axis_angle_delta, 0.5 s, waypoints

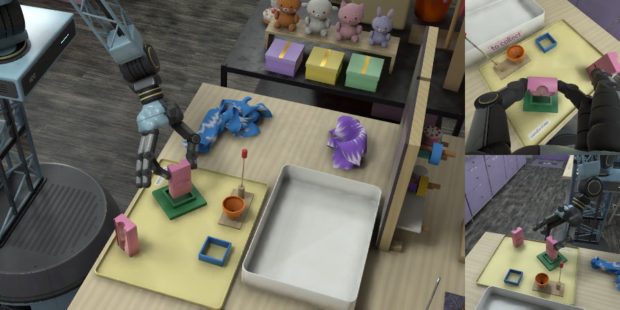R 646 -216 908, 49 -47 -73, -69 -72 0, 48, tips 0 -37 176, 30 99 175, 0 34 178, -30 99 175. Base. Camera 1040 -1297 2029, -17 71 -69, 97 25 2

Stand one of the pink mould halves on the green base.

position: 0.4 -0.6 -0.7; rotation: -0.68 -0.12 -0.72 0.7; gripper: 3.4; thumb: 0.0 1.5 -0.3; index: 0.0 0.0 0.0; middle: 0.0 -2.3 -0.6; ring: 0.0 0.0 0.0
base: 0.0 0.0 0.0
